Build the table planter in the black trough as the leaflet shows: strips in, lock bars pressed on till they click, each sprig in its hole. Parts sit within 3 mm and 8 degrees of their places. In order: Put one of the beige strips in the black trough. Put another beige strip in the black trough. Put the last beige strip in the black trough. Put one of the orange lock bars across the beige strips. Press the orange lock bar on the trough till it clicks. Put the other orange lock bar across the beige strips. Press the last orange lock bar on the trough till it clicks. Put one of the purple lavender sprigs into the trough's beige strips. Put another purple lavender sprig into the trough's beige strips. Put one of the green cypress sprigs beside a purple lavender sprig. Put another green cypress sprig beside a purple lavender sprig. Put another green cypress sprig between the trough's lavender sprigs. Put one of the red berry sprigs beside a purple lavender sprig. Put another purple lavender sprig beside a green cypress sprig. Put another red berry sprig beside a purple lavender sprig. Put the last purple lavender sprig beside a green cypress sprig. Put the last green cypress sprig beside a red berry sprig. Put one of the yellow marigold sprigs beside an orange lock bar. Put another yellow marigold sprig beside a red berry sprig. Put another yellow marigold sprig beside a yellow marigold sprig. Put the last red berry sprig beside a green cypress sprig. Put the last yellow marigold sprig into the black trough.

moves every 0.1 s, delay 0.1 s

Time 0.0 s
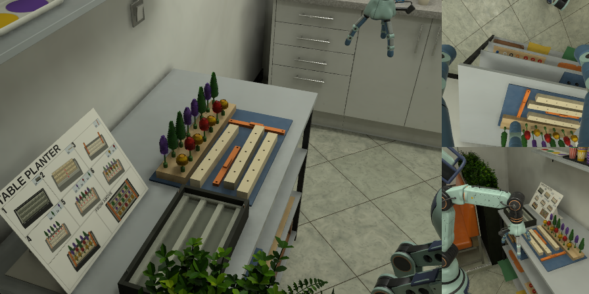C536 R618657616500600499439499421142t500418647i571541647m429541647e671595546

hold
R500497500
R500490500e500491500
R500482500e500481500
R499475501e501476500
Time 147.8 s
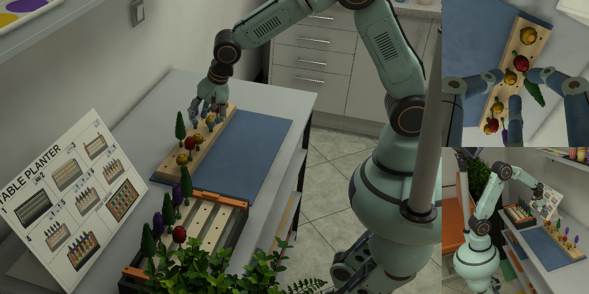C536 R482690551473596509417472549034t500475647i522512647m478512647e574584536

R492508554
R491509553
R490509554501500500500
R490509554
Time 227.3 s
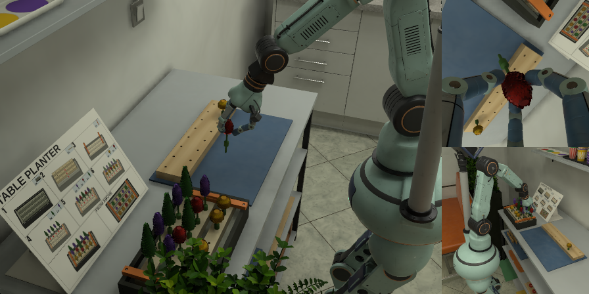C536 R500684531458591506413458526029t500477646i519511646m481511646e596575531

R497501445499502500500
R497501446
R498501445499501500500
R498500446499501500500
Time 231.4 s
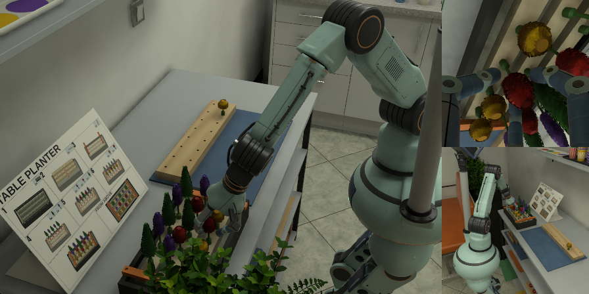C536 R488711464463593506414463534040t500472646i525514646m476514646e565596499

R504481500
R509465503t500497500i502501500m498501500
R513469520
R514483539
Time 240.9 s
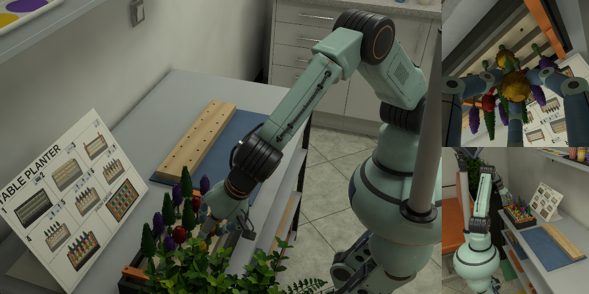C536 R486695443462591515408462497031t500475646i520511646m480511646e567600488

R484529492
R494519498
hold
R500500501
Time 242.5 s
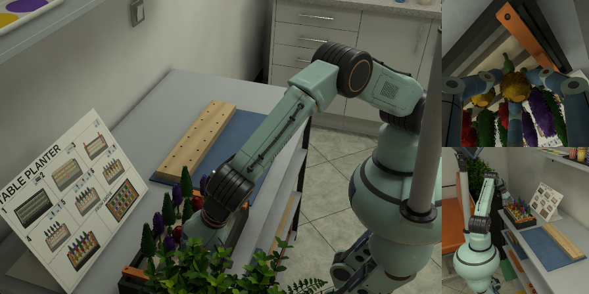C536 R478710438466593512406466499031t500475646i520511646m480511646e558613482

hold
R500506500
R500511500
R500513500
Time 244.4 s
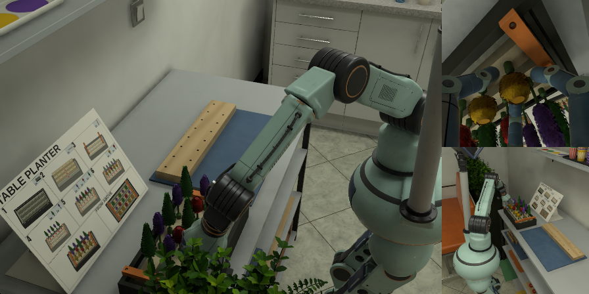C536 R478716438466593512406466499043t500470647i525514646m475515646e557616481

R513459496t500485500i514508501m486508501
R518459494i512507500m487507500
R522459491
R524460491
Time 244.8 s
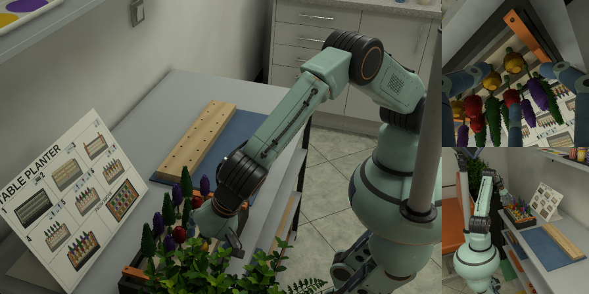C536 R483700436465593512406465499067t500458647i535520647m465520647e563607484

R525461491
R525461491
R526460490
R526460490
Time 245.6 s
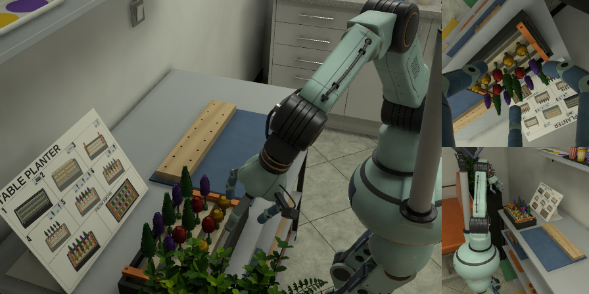C536 R505666428465593512406465499074t500455647i539522646m461522646e580591488

R500500499
hold
hold
hold
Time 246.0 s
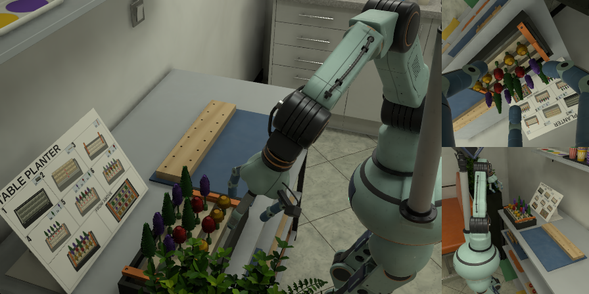C536 R506664427466593512406466499074t500455647i539522646m461522646e581591488

hold
hold
hold
hold
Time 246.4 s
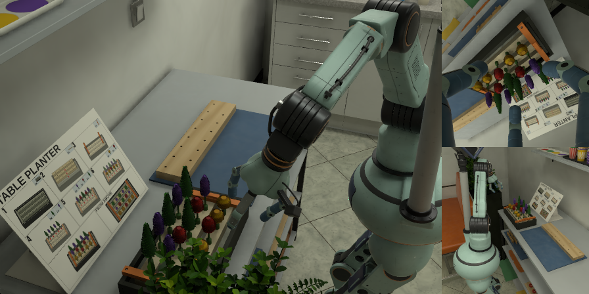C536 R506664427466593512406466499074t500455647i539522646m461522646e581591488

hold
hold
hold
hold
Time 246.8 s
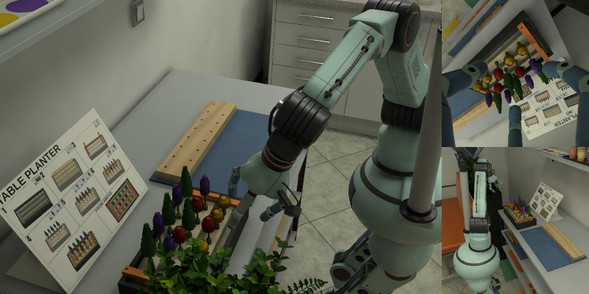C536 R506664427466593512406466499074t500455647i539522646m461522646e581591488

done
